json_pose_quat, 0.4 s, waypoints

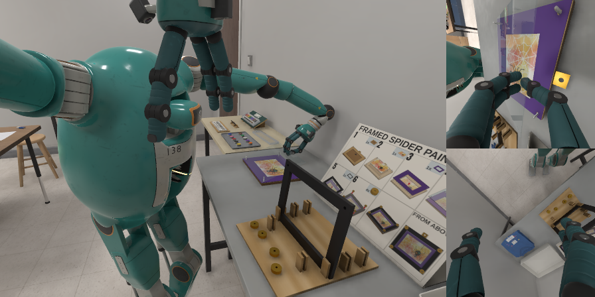R 370 -286 1195, 0 0 -100, 0 100 0, 126, tips 0 -75 146, 12 74 147, -12 74 147. L 360 509 841, -54 -43 -72, 55 46 -69, 0, tips 0 8 146, 12 -6 146, -12 -7 145. Base. Camera 529 -545 1264, -39 84 -37, 91 42 -1
{"right": {"position": [0.370, -0.286, 1.195], "rotation": [0.002, 0.000, -1.000, 0.000], "gripper": 0.126, "thumb": [0.000, -0.075, 0.146], "index": [0.012, 0.074, 0.147], "middle": [-0.012, 0.074, 0.147]}, "left": {"position": [0.360, 0.509, 0.841], "rotation": [0.167, -0.396, -0.839, 0.333], "gripper": 0.000, "thumb": [0.000, 0.008, 0.146], "index": [0.012, -0.006, 0.146], "middle": [-0.012, -0.007, 0.145]}, "base": [0.000, 0.000, 0.000]}

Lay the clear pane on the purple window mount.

{"left": {"position": [0.361, 0.510, 0.837], "rotation": [0.166, -0.397, -0.841, 0.329], "thumb": [0.000, -0.005, 0.140], "index": [0.012, 0.003, 0.142], "middle": [-0.012, 0.001, 0.142]}}
